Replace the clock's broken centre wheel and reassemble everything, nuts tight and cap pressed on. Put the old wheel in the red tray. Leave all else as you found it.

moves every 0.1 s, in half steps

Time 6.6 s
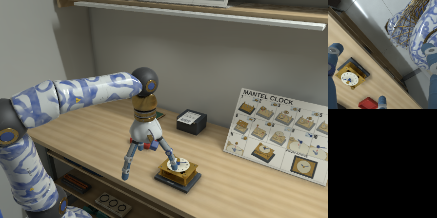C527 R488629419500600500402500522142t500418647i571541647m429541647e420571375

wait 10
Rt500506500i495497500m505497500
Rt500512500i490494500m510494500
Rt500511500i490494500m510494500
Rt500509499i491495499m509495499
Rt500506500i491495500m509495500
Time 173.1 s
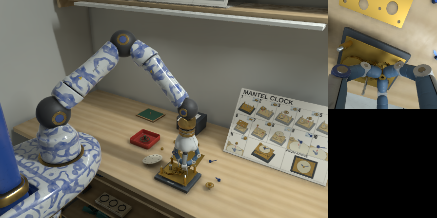C527 R522677477500600500577500436006t500489632i509505632m489506632e465562502

R499518499
R500514500
hold
R500502500
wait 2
Rt500505496i492496494m508495494
Rt500500499i499500500m501500500
Rt500499500i501500500m499500500
Rt500498500i502501500m499501500
Rt500498500i502501500m498501500
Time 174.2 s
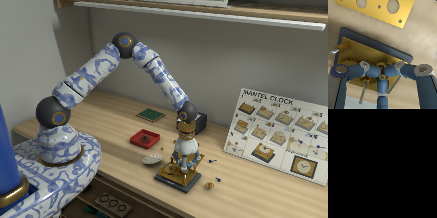C527 R522680477500600500577500436009t500488632i511505633m488507632e466564502

Rt500497500i502502500m498501500
Rt500492500i508505500m492505500
Rt500488501i512508500m490506500
Ri509506500
Rt500495500i505503500
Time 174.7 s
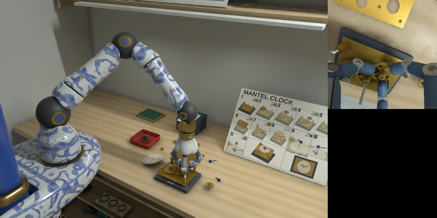C527 R522681477500600500577500436032t500476633i521512632m479512632e466564502

Rt500498500
Rm500500501
Rm501500500
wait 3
R500488500
R500468500e485486507
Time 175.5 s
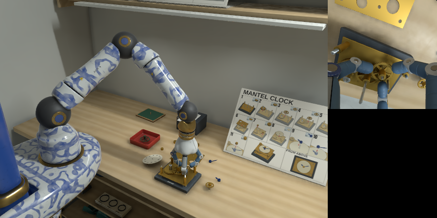C527 R522680477500600500577500436035t500474633i522513632m478513633e466563502

R504446496500496500500
R513430490500488500500
R525436480500478500500
R534462471499470501500
R541488467499466501500
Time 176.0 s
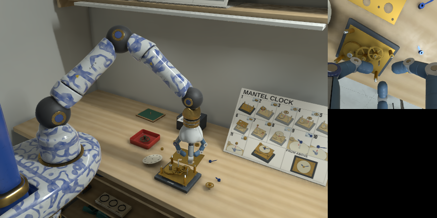C527 R527665473500600500586500448035t500474633i522513632m478513633e463558498

R544506467500464500500
R544518467500462500500
R541528467500462500500
R541536467500464500500
R541542470500464497500
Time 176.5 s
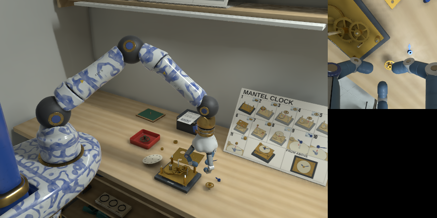C527 R537670465499600500597501477035t500474633i522513632m478513633e474566490

R534544474500470497500
R524544481501480499500
R514534489500488500500
hold
R500502500
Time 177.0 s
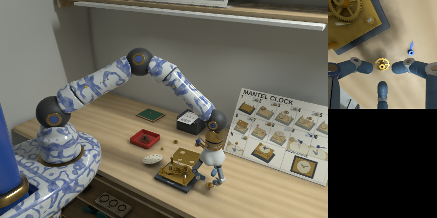C527 R544680460499600500600501498035t500474633i522513632m478513633e480574485

hold
hold
R500512500
R500526500
R500532500e510522504
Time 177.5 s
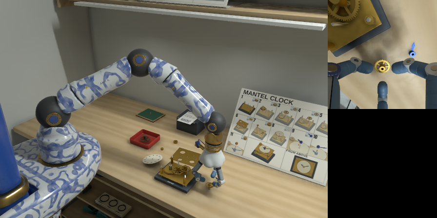C527 R544682460500600500600500498035t500474633i522513632m478513633e481575485

R500530500
R500518500
hold
hold
Rt500503500i498499500m502498500
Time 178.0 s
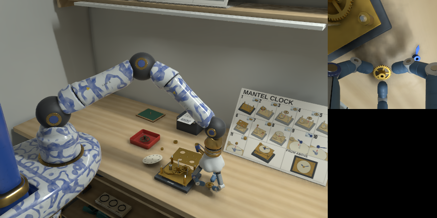C527 R544687460500600500600500498035t500474633i522513632m478513633e482578485

R500500500t500509500i493496500m507496500
Rt500503500i497498500m503498500
Rt500502499i496498498m504498498
Rt500499500i498499500m502499500
Rt500503500i496498500m504498500
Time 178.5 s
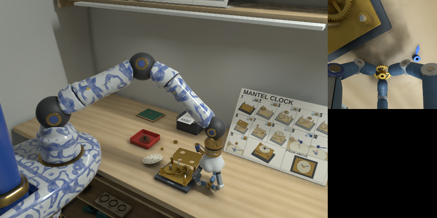C527 R544687460500600500600500498023t500480632i517510632m484510632e482578485

Rt500504500i497498501m503498501
Rt500502500i501500500m499500500
Rt500502498i496498497m504498497
Ri495497497m505497497
Rt500503498
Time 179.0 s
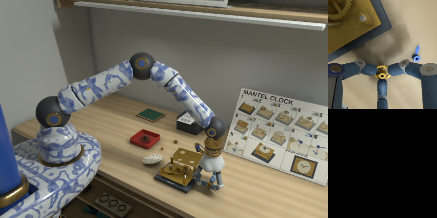C527 R544687460500600500600500498022t500481632i516509632m484509632e482578485

hold
Rm506498497
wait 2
R500492500
R497482500i494497496m507497496
R490468504t500504498i493496496m508496496
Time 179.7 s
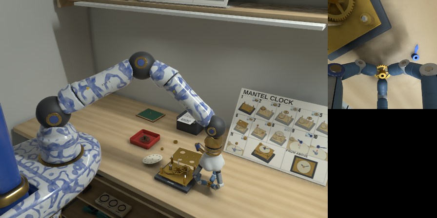C527 R544686460500600500600500498021t500481632i516509633m484509632e482577485

R480456512500498500500t500505498i492496495m508496495
R462444522i491496495m509496495
R444438529500498500500t500506497i491495494m510496494
R432442535500496500500t500506496i490495494m511495493
R431454539t500507496i489494493m512495492
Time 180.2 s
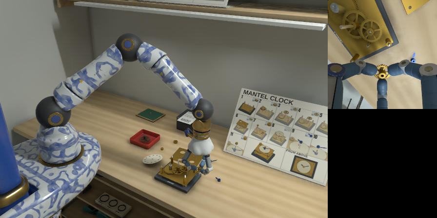C527 R532671466501600500600499500021t500481633i516509632m484509633e470561490

R445480530500496503500
R463502520
R482508510
hold
hold
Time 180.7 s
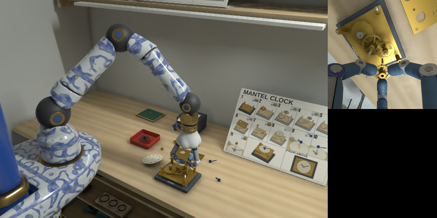C527 R523669471500600500600500502021t500481632i516510633m484509633e464555492

hold
R500506500
R500512500
R500514500
R499510501
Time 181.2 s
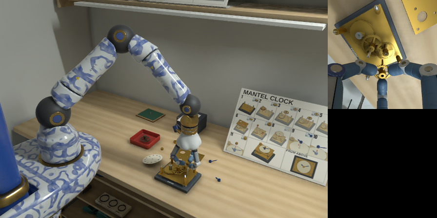C527 R524671471500600500600500502021t500481632i516510633m484509633e465556492

R499506501
hold
hold
hold
R499512499e504510507
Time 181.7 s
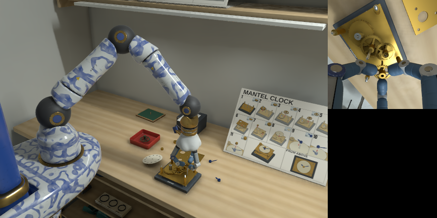C527 R524672471500600500600500502021t500482633i516510633m484509633e465556492

R500526500
R500530500t500506496m513496492
R499526499
R500520500
R500514500
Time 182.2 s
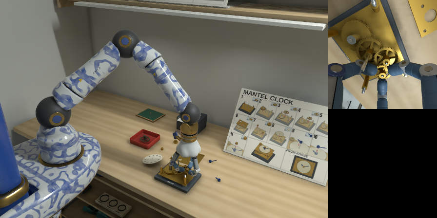C527 R523679471500600500600500502021t500482633i516510633m484509633e468561493

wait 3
Rt500503498i494497496m507498496
Rt500500501i499500500m501500500
Rt500499500i501500500m499500500
Rt500498500i502501500m498501500
Rt500497500i503502500m497502500
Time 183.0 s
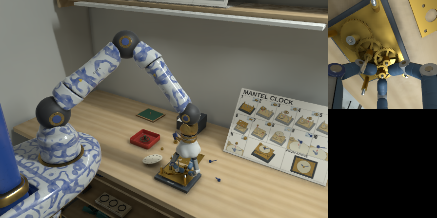C527 R523680471500600500600500502023t500481633i516510633m483509633e468561493

Rt500495500i505503500m495503500
Rt500490500i509505500m491505500
Rt500490500i509505500m491505500
hold
hold
